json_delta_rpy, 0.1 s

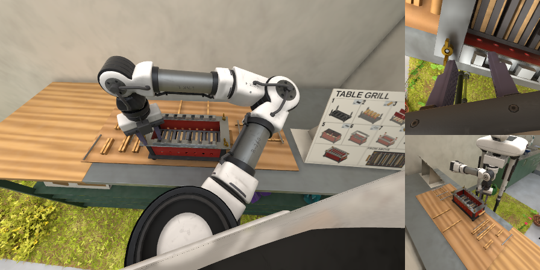R 550 72 158, 0 0 -100, 21 -98 0, 39. Base. Head -16 53. Camera 242 -21 535, 58 -17 -80, -28 -96 0

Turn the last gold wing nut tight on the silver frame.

{"arm": {"position": {"x": 6.9, "y": 7.7, "z": -0.1}, "rotation": {"roll": 0.0, "pitch": -0.1, "yaw": 2.8}}}
